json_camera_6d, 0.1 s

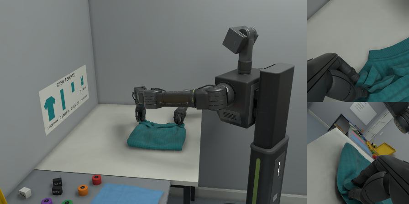R 166 134 1788, -12 99 -3, -34 -7 -94, 0, tips 12 32 105, 18 41 105, 4 40 106, -11 38 102, -23 39 92. L -61 122 1836, 5 100 -3, 5 -3 -100, 0, tips 12 -30 105, 18 -43 106, 1 -43 105, -10 -38 102, -23 -40 92. Base. Camera 775, -3 -94 -34
{"right": {"position": [0.166, 0.134, 1.788], "rotation": [0.932, 0.101, -0.348, -0.343, -0.065, -0.937], "gripper": 0.000, "thumb": [0.012, 0.032, 0.105], "index": [0.018, 0.041, 0.105], "middle": [0.004, 0.040, 0.106], "ring": [-0.011, 0.038, 0.102], "little": [-0.023, 0.039, 0.092]}, "left": {"position": [-0.061, 0.122, 1.836], "rotation": [0.997, -0.048, 0.054, 0.053, -0.034, -0.998], "gripper": 0.000, "thumb": [0.012, -0.030, 0.105], "index": [0.018, -0.043, 0.106], "middle": [0.001, -0.043, 0.105], "ring": [-0.010, -0.038, 0.102], "little": [-0.023, -0.040, 0.092]}, "base": [0.000, 0.000, 0.000]}

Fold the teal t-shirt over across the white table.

{"right": {"position": [0.163, 0.133, 1.788], "rotation": [0.931, 0.104, -0.349, -0.343, -0.065, -0.937], "gripper": 0.000, "thumb": [0.017, 0.067, 0.086], "index": [0.015, 0.021, 0.095], "middle": [0.004, 0.030, 0.100], "ring": [-0.011, 0.038, 0.102], "little": [-0.023, 0.039, 0.092]}, "left": {"position": [-0.058, 0.122, 1.835], "rotation": [0.997, -0.050, 0.052, 0.050, -0.037, -0.998], "gripper": 0.000, "thumb": [0.017, -0.067, 0.085], "index": [0.015, -0.022, 0.095], "middle": [0.004, -0.033, 0.100], "ring": [-0.010, -0.038, 0.103], "little": [-0.023, -0.040, 0.092]}, "base": [0.000, 0.000, 0.000]}
